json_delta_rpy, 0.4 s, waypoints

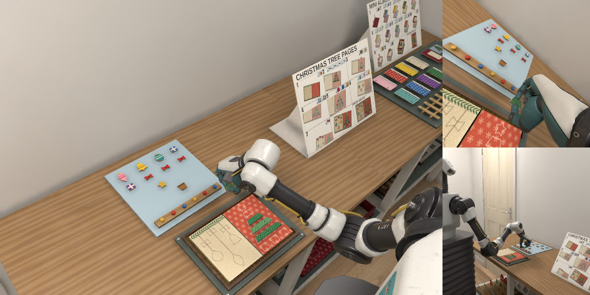R 470 -376 61, -9 3 -100, 92 -39 -9, 5, tips 18 32 107, 18 59 108, 7 45 63, -10 43 56, -22 42 51. Base. Camera 230 367 1008, 25 -66 -71, -90 -43 9

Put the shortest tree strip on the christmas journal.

{"arm": {"position": {"x": -75.8, "y": 22.2, "z": -16.8}, "rotation": {"roll": 1.9, "pitch": 4.1, "yaw": -0.4}, "grip": 0.00, "thumb": {"thumb_x": 0.0, "thumb_y": 4.2, "thumb_z": -2.5}, "index": {"index_x": 1.4, "index_y": -6.7, "index_z": -3.8}, "ring": {"ring_x": -0.3, "ring_y": 0.4, "ring_z": -0.2}, "little": {"little_x": 0.7, "little_y": -0.9, "little_z": 0.7}}, "base": {"forward": 0.0, "left": 0.1, "turn_left": 0.0}}
